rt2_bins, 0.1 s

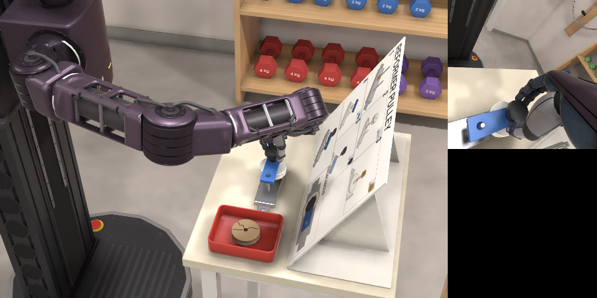R 495 -63 80, 0 0 -100, -61 80 -1, 32, tips 12 16 105, 20 61 106, 6 61 106, -8 34 55, -18 32 50. Base. Camera 643 -1116 1063, -17 72 -68, 98 21 -3

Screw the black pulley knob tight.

0 128 128 128 128 128 121 201 128 138 126 127 124 127 127 124 127 128 128 127 128 129 127 128 128 128
